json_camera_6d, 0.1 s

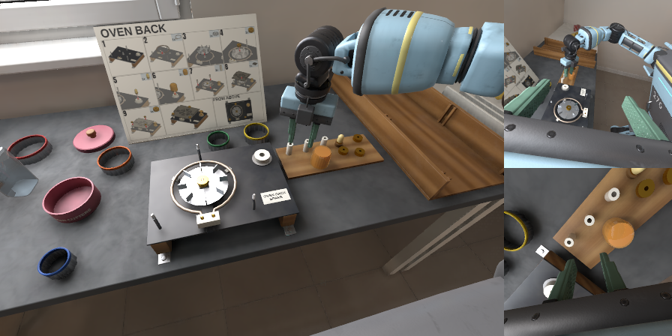R 120 -70 586, 0 66 75, 94 25 -22, 36. L -295 -134 203, 92 4 40, 25 73 -64, 110. Base. Head -14 49. Camera 1285, 0 -66 -75
{"right": {"position": [0.120, -0.070, 0.586], "rotation": [0.335, -0.704, 0.626, 0.942, 0.253, -0.220], "gripper": 0.036}, "left": {"position": [-0.295, -0.134, 0.203], "rotation": [0.315, -0.683, -0.658, 0.248, 0.729, -0.638], "gripper": 0.110}, "base": [0.000, 0.000, 0.000], "head": [-0.251, 0.850]}

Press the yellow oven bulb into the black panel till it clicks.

{"right": {"position": [0.166, -0.085, 0.605], "rotation": [0.252, -0.723, 0.643, 0.968, 0.191, -0.165], "gripper": 0.036}, "left": {"position": [-0.295, -0.133, 0.203], "rotation": [0.315, -0.683, -0.658, 0.248, 0.729, -0.638], "gripper": 0.110}, "base": [0.000, 0.000, 0.000], "head": [-0.251, 0.850]}
